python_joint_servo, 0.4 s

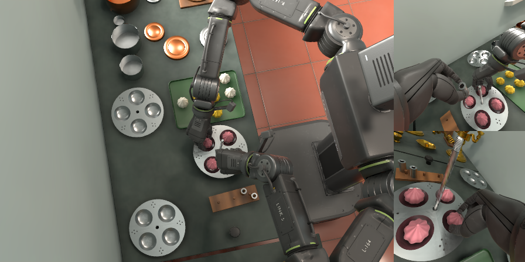R joints 91 47 -114 112 84 -28 19, 456 -68 50, -18 18 -97, 64 77 2, 16, tips 13 19 104, 13 58 106, 6 36 57, -8 35 51, -18 34 46. L joints 116 41 -108 134 64 -53 104, 419 9 216, -7 -40 -91, -98 18 0, 6, tips 13 -26 104, 13 -52 105, 5 -37 58, -8 -35 51, -18 -34 46. Torso joints 672. Base. Camera 553 270 1402, -5 -27 -96, -98 20 0
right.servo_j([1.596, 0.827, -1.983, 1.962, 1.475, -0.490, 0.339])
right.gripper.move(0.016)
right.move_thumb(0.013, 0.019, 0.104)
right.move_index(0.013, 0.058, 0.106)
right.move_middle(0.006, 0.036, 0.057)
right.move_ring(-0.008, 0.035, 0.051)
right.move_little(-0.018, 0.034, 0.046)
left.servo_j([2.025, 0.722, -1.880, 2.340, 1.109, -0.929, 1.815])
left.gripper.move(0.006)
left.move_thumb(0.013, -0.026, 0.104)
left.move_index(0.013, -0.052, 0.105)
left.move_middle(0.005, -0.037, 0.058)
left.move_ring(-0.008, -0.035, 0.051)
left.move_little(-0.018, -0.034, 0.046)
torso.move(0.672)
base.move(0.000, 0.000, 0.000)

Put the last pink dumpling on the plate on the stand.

right.servo_j([1.596, 0.828, -1.984, 1.965, 1.469, -0.490, 0.345])
right.gripper.move(0.020)
right.move_thumb(0.013, 0.016, 0.104)
right.move_index(0.013, 0.061, 0.106)
right.move_middle(0.006, 0.036, 0.059)
left.servo_j([1.972, 0.565, -1.862, 2.285, 1.026, -0.966, 1.943])
left.gripper.move(0.000)
left.move_thumb(0.014, -0.030, 0.103)
left.move_index(0.014, -0.047, 0.104)
left.move_little(-0.017, -0.034, 0.046)
